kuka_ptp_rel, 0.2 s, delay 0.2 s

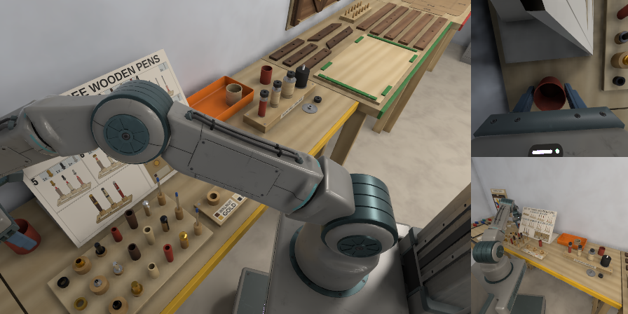R joints -3 62 21 54 -28 75 141, 709 113 898, -8 -16 -98, -90 44 0, 60. Torso joints 524. Base. Camera 217 312 1495, 12 -67 -73, -97 -23 5

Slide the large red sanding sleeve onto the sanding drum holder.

PTP_REL {A1 0.02, A2 0.01, A3 0.00, A4 -0.04, A5 0.03, A6 -0.05, A7 -0.04}
GRIP(55.6)
